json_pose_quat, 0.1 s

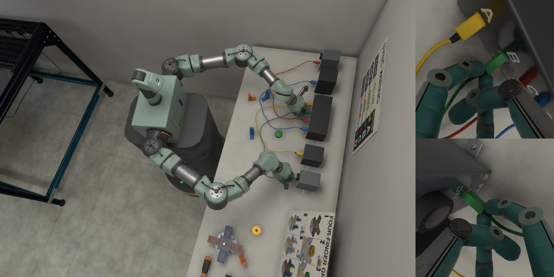R 668 -226 52, 48 -7 -87, -86 12 -49, 16, tips 0 28 103, 9 4 146, -8 4 146. L 720 143 53, 50 5 -86, 85 -19 48, 15, tips 0 -28 100, 9 -4 146, -8 -3 146. Base. Camera 559 -559 1437, -23 34 -91, 97 14 -19
{"right": {"position": [0.668, -0.226, 0.052], "rotation": [0.166, -0.634, 0.731, -0.190], "gripper": 0.016, "thumb": [0.000, 0.028, 0.103], "index": [0.009, 0.004, 0.146], "middle": [-0.008, 0.004, 0.146]}, "left": {"position": [0.720, 0.143, 0.053], "rotation": [0.148, 0.741, 0.619, 0.215], "gripper": 0.015, "thumb": [0.000, -0.028, 0.100], "index": [0.009, -0.004, 0.146], "middle": [-0.008, -0.003, 0.146]}, "base": [0.000, 0.000, 0.000]}

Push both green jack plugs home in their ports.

{"right": {"position": [0.668, -0.227, 0.053], "rotation": [0.171, -0.633, 0.730, -0.194], "gripper": 0.018, "thumb": [0.000, 0.028, 0.101], "index": [-0.006, -0.009, 0.135], "middle": [0.006, -0.010, 0.134]}, "left": {"position": [0.720, 0.144, 0.052], "rotation": [0.151, 0.741, 0.617, 0.219], "gripper": 0.016, "thumb": [0.000, -0.028, 0.101], "index": [-0.007, 0.008, 0.135], "middle": [0.009, 0.006, 0.135]}}
